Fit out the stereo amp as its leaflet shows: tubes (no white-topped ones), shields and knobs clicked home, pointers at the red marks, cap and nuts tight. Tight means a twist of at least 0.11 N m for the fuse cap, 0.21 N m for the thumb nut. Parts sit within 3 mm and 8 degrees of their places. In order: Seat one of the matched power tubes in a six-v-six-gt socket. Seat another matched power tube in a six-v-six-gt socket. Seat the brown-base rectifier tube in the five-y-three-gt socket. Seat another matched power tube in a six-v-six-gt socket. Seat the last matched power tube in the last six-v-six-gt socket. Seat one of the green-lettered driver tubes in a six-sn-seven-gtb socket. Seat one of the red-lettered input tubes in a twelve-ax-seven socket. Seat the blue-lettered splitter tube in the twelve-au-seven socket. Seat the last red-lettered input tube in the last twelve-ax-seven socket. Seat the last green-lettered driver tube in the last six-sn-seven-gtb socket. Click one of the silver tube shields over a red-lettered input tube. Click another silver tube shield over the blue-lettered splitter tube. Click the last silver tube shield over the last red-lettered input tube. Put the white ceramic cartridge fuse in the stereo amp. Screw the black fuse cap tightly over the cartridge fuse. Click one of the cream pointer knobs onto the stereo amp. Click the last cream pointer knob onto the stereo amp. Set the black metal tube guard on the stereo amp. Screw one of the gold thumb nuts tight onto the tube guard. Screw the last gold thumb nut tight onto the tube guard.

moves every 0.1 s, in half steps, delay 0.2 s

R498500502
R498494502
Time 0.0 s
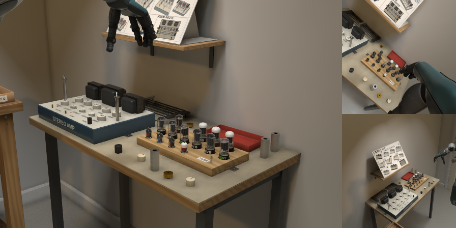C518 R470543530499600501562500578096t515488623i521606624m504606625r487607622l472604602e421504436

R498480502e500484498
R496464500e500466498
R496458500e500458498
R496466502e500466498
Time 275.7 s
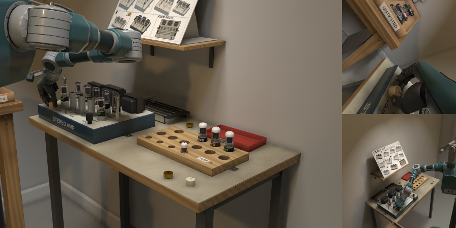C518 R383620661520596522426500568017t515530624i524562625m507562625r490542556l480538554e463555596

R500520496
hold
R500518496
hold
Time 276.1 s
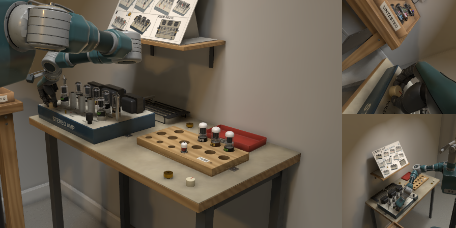C518 R383621661520595522426499568017t514530624i523561625m507562625r490542556l480538554e463556596

hold
R500508496t502514496i499493498m500493498l500500501
R500500496t501500500i500499500m500499500l500500501
R500500496t500499500i500501500m500501500l501500500
R500496496t500499500i500501500m500501500l501500500
R503474492t500499500i500502500m500502500e508476503
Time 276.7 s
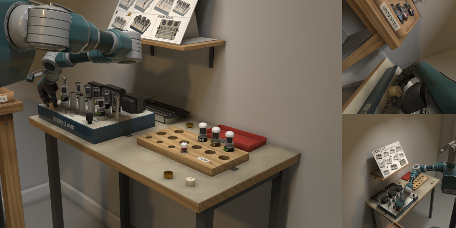C518 R383621661520596521426500568020t514528624i524563626m507563625r490542556l479538554e463556596

R511452485t500498500i500502500m500502500
R533446463498500502500t500493500i499507499m500507499r500500503l500500501
R553454440496500504500t501492500i500509500m500509500r500499504l500500503
R566466427496500504500i500507500r500497504
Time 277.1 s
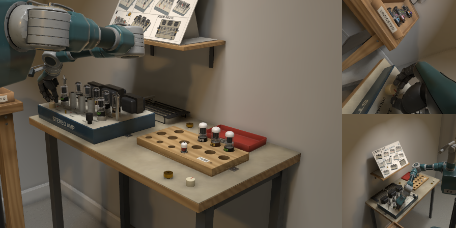C518 R385614658520596521426500568025t514526624i524566626m507566626r490542556l479538554e466552596

R571480424496502504500t501498500i500502500r500499505e578480434
R571488422494502503500r500499504l500500501e577480426
R571492422494500503500r500500504e569486420
R571494422496500504500l500501501e566486411
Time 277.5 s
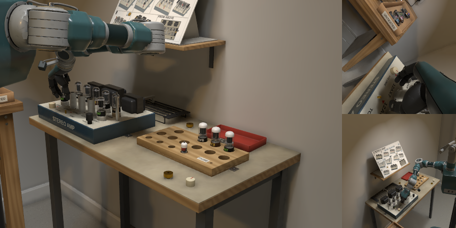C518 R400608643517597518427500568039t515520624i524574625m507574625r490540562l479538557e482547584

R571496422496502504500r500500502e562482405
R571498422l500501501
R571500424496502502500l500500501
R571500424496504502500l500500501
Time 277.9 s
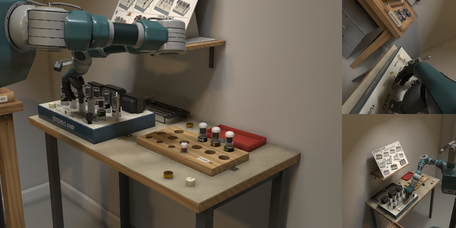C518 R416607626514598515428500569039t515520624i523574625m507574626r490540566l479538558e497544565

R571502424496504502500
R573504422
R573504424498504502500
R571506422
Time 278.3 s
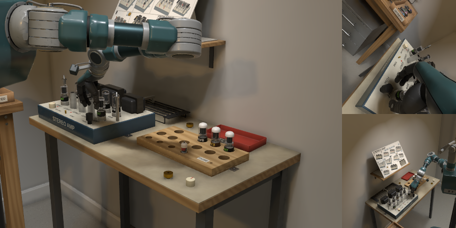C518 R432607610513598513429500571039t515520624i523574625m507574626r490540566l478539559e506541540

R571508422498504500500
R571508424498506498500
R569508424498506498500
R569510422500506498500
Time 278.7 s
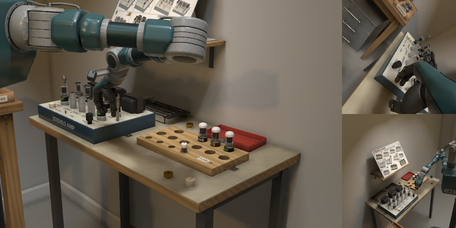C518 R449609593512599512431500573039t515520624i523574625m507574626r490540566l478539559e506537511

R571512422500508496500
R569512422502508496500e437486388
R569512422502506496500e432488398
R569510422502506496500e429490412
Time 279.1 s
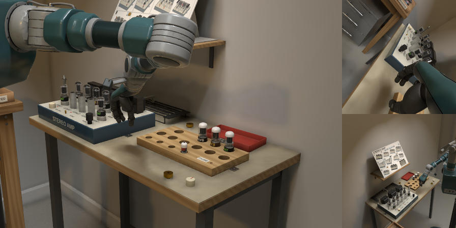C518 R463610579514598512435500576039t515520624i523574625m507574626r490540566l478539559e497533484

R567512419502508494500
R565514419502508494500
R565514419502508494500
R567514421503510492500e434514450
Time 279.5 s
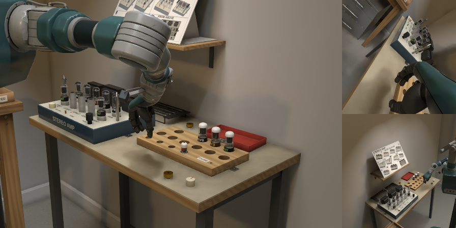C518 R480613560517597514440499580039t515520624i523574625m507574626r490540566l478539559e482531464

R567516421503510492500
R565518421503510492500
R563518421503510492500
R563522423503508492500
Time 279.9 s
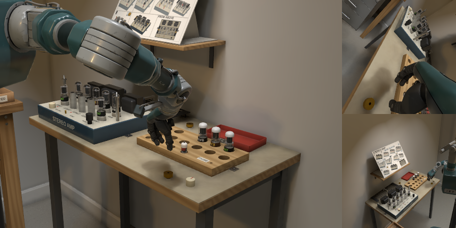C518 R495617543523596515446499584039t515520624i523574625m507574626r490540566l478539559e468533453

R558528429503508492500
R543532447502508494500
R527532468
R511520487
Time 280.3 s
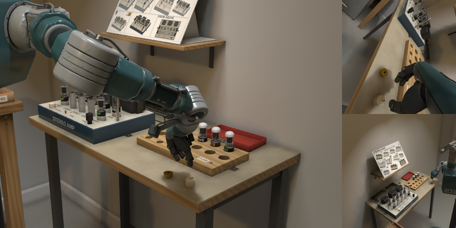C518 R509622527529594516452499588039t515520624i523574625m507574626r490540566l478539559e458538448

R502508498
hold
hold
hold
hold
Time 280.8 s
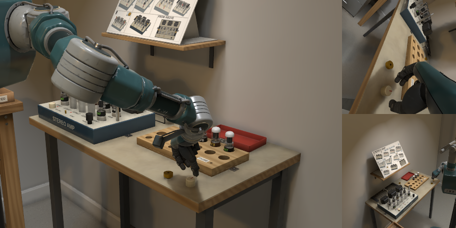C518 R511626524530594516453500588039t515520624i523574625m507574626r490540566l478539559e457542448

R500498504
R501498506
hold
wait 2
R498518504500502498500
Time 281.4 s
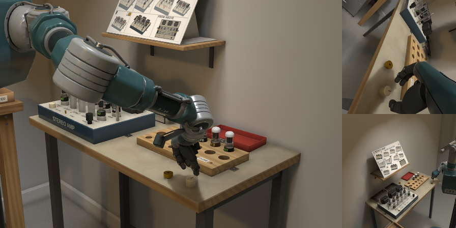C518 R512626525530594516453500588039t515520624i523574625m507574626r490540566l478539559e458542448

R498538504
R500544504
R500536502
R498520502
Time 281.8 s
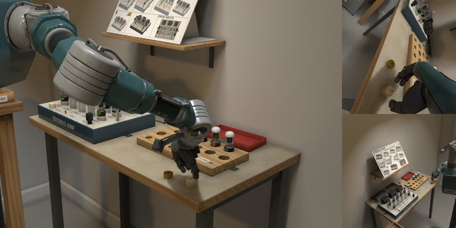C518 R512630525531594516453500588039t515520624i523574625m507574626r490540566l478539559e458544448

hold
R498500502
hold
Rt500503500i500497500m500497500
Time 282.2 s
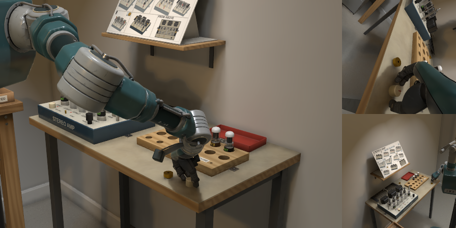C518 R512635525531594516453500588039t515520624i523574625m507574626r490540566l478539559e459547449

Rt500505500i500495500m500495500
Rt500505500i500495500m500494500
Rt500504500i500495500m500494500
Rt500504500i500495500m500494500
Rt500504500i500495500m500494500
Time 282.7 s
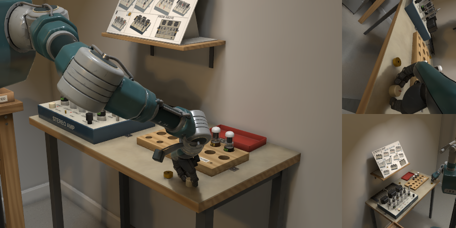C518 R512635525531594516453500588030t515524624i523569625m507569626r490540566l478539559e459547449

Rt500504500i500495500m500494500
Rt500499500i500497500m500499500
Rt501511497i499496498m499495497r500500499l501501500
Rt502522493i499492497m499491495r500500497l501501498
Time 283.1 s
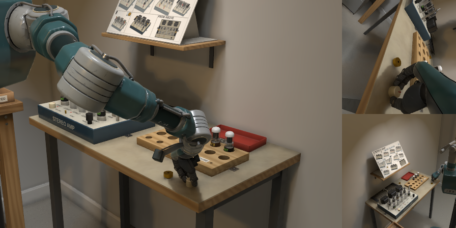C518 R512635525531594516453500588022t515527625i524563626m507563626r490540566l478539559e459547449

Rt503530489i498488496m499487494
Rt502528490i498487496r500500497l501500497
Ri498486495m500487494r500500497
Rm500486494r500500497l500500498
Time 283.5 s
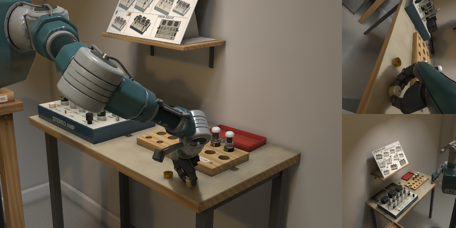C518 R512635525531594516453500588017t516530624i524563625m506562625r490540563l479540557e459547449

Rr500500497l500500498
Rl502498500
Rl502498501
hold
hold
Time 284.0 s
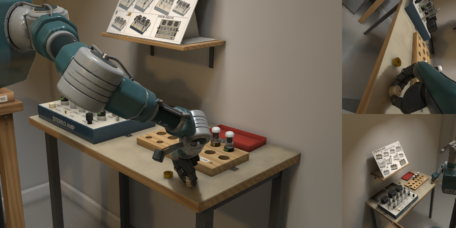C518 R512635525531594516453500588017t516530624i524562625m506562625r491540560l480538555e459547449

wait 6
R493474509
R484450521498500502500
R466444543496498506500
R452450564495496510500
R443460577495496512500
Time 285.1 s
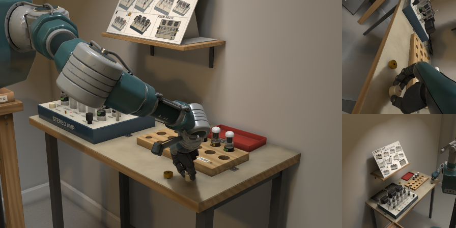C518 R510630527530594516453500588017t515530624i524562625m506562625r491540560l480538555e459543449

R439468581495498512500
R435474583495498510500
R433476583495496510500
R433478583495496512500e562488549
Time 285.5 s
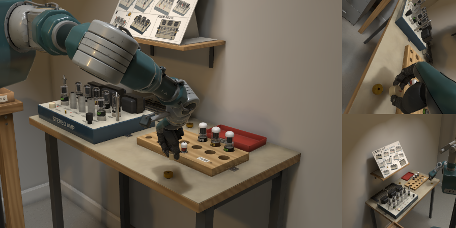C518 R498621541522597512451500587017t515530624i524562625m506562625r491540560l480538555e468533453

R433478583495498512500e560498551
R433478583495500510500e560504555
R431480580495500508500e559510561
R429482580495500508500e560518571
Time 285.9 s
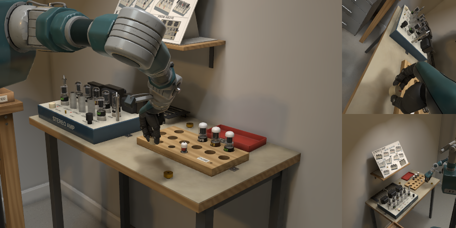C518 R484616558515599509449500586017t515530624i524562625m506562625r491540560l480538555e481529463

R427482580497500508500
R427482580497500508500
R425482578
R425482576500502504500
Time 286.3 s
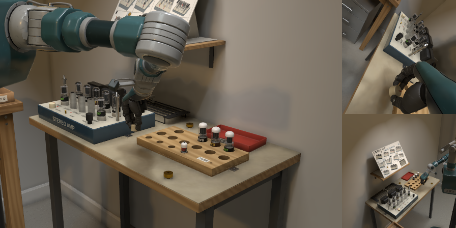C518 R469612575510599505449501586017t515530624i524562625m506562625r491540560l480538555e494532479

R425484576500504504500
R423484576500504502500
R422486574500504500500e523512628
R422488574502506500500e511512631
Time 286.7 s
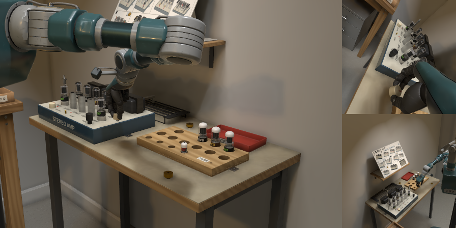C518 R453608591507600504449500586017t515530624i524562625m506562625r491540560l480538555e505536502

R422488574502508498500
R422490572502508496500
R422492572504508494500
R422496572505508492500e461522631
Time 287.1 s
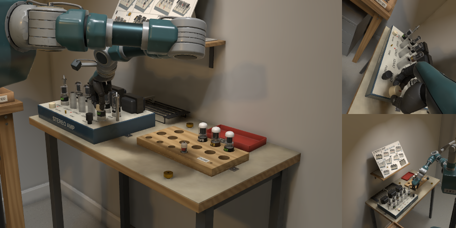C518 R437606607507600503453501588017t515530624i524562625m506562625r491540560l480538555e507540532

R422498574505510490500e451514630
R421500576505510490500
R423504574505510490500
R426512570505510490500
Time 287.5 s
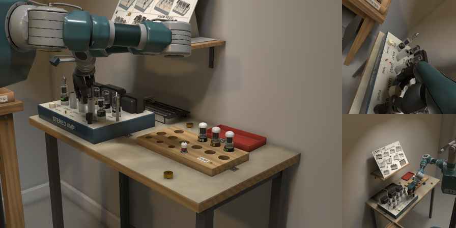C518 R420605623513599505459501591017t515530624i524562625m506562625r491540560l480538555e498544562

R432518567505510490500
R450526550505508490500e437518561
R467530531
R485520513502502498500
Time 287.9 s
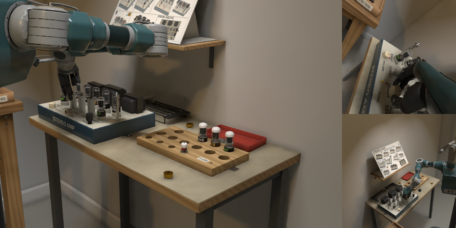C518 R405607639521598507466501594017t515530624i524562625m506562625r491540560l480538555e482549584

hold
hold
hold
hold
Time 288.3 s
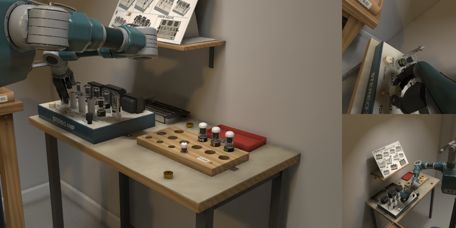C518 R401611643523597508468500595017t515530624i524562625m506562625r491540560l480538555e476551588

R496500498
R496500496
hold
hold
hold
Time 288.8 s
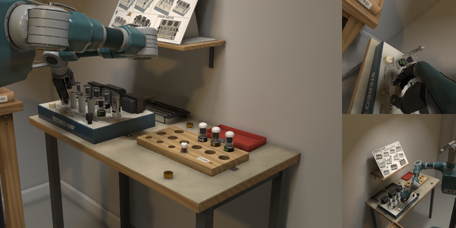C518 R401611643523597508468500595017t515530624i524562625m506562625r491540560l480538555e476551588

R496512496508498503500
R497526494516496505500
R497528494512496503500
R496522496
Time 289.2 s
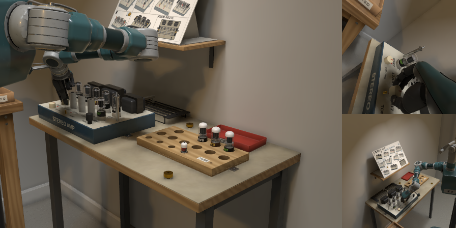C518 R401613642522597512467496594017t515530624i524562625m506562625r491540560l480538555e477553587

R496516500
R496510500
R498504500
R498502498
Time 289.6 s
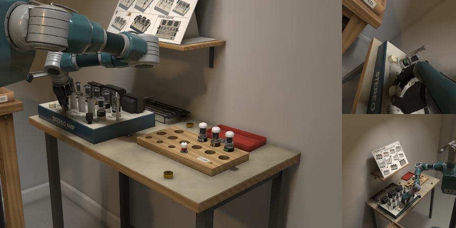C518 R400618642521597515466492594017t515530624i524562625m506562625r491540560l480538555e477557585

hold
R496502498
R498504498
R498506498
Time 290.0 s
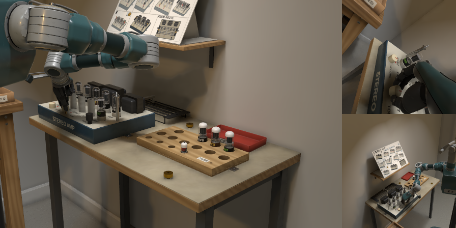C518 R400618642520597516466492594017t515530624i524562625m506562625r491540560l480538555e477558585

hold
hold
hold
hold
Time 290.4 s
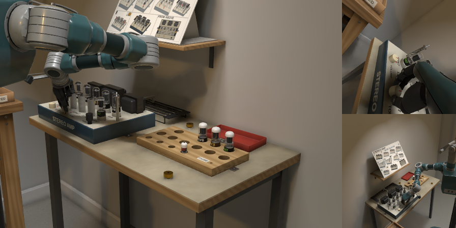C518 R400619642520597516466492594017t515530624i524562625m506562625r491540560l480538555e477558585

R498502498
R498506498
R498510498
R498510498
R498510498
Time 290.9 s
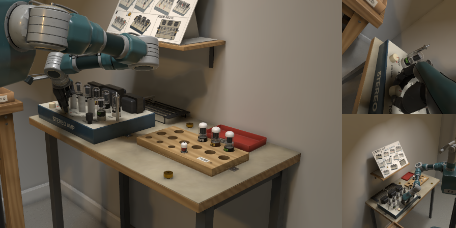C518 R400619642520597516466492594017t515530624i524562625m506562625r491540560l480538555e477558585

R498510498e498500502
R498510498
R498514498
R498518498
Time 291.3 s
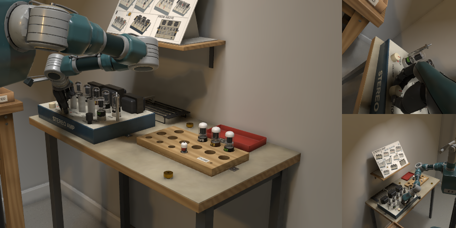C518 R400621642520597516466492594017t515531624i524562625m506562625r491540560l480538555e477559585

R498522498
R500520498
hold
Rt503520493m500489495l500499501
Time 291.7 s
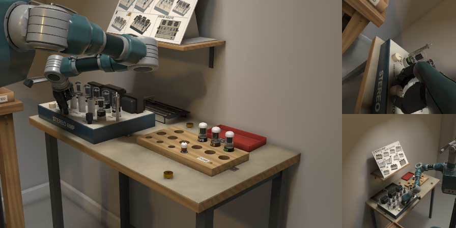C518 R400622642520597516466491594016t513531623i524562625m506562625r491540560l480538555e477560585

Ri498489496
R500518498
R500512498t502510497i499495498m500494498
R500504498t500501500i500500501m499500500l500501500
R500498498t500499500i500501500m500501500
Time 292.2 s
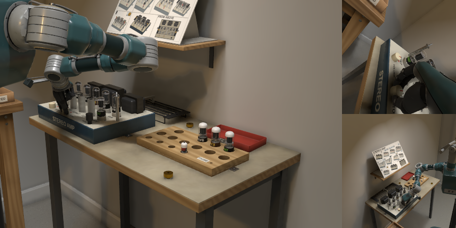C518 R400622642520597516466492594016t513531623i524562624m506562625r491540559l480537556e476560585

Rt500499500i500501500m500501500
R498488498t500498500i500502500m500501500l501500500
R498470498t500498500i499502500m500502500
R498454500t501493500i499507500m500508499r500500502l500500501e505470506
